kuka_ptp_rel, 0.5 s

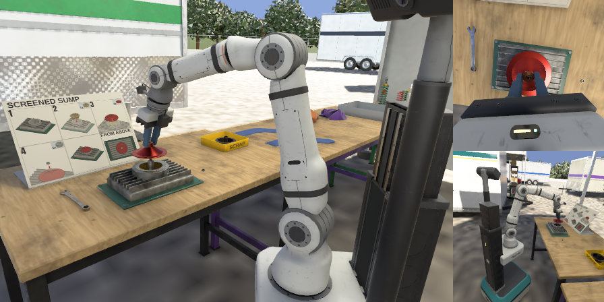R joints 29 9 98 0 54 0, 529 -262 156, 28 -16 -95, -49 -87 0, 24. Torso joints 302. Base. Camera 213 685 461, 7 -94 -32, -100 -8 3

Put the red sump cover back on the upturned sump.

PTP_REL {A1 -0.05, A2 1.07, A3 3.13, A4 -0.19, A5 -3.98, A6 0.13}
GRIP(0.6)
